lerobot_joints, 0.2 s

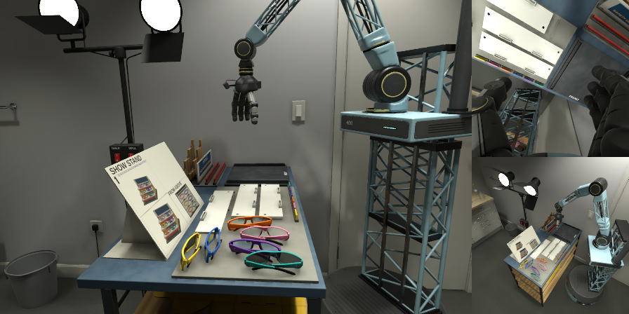R joints 21 18 -9 118 4 44 59, 544 -258 340, 0 0 -100, 0 -100 0, 135, tips 0 -80 176, 30 78 178, 0 78 178, -30 78 178. Torso joints 637. Base. Camera 997 933 452, -31 -93 -22, -95 32 -3
{"j1.pos": 20.5, "j2.pos": 18.3, "j3.pos": -8.7, "j4.pos": 117.8, "j5.pos": 3.8, "j6.pos": 44.1, "j7.pos": 58.6, "grip.pos": 88, "thumb_x.pos": 0.0, "thumb_y.pos": -80.5, "thumb_z.pos": 175.9, "index_x.pos": 30.3, "index_y.pos": 77.6, "index_z.pos": 178.3, "middle_x.pos": 0.0, "middle_y.pos": 77.6, "middle_z.pos": 178.3, "ring_x.pos": -30.3, "ring_y.pos": 77.6, "ring_z.pos": 178.3, "t1.pos": 637.0, "forward.pos": 0.0, "left.pos": 0.0, "turn_left.pos": 0.0}

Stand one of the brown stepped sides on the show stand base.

{"j1.pos": 20.4, "j2.pos": 18.2, "j3.pos": -8.8, "j4.pos": 117.9, "j5.pos": 3.8, "j6.pos": 44.0, "j7.pos": 58.7, "grip.pos": 89, "thumb_x.pos": 0.0, "thumb_y.pos": -80.8, "thumb_z.pos": 175.8, "index_x.pos": 30.3, "index_y.pos": 78.0, "index_z.pos": 178.2, "middle_x.pos": 0.0, "middle_y.pos": 78.0, "middle_z.pos": 178.2, "ring_x.pos": -30.3, "ring_y.pos": 78.0, "ring_z.pos": 178.2, "t1.pos": 637.0, "forward.pos": 0.0, "left.pos": 0.0, "turn_left.pos": -5.8}
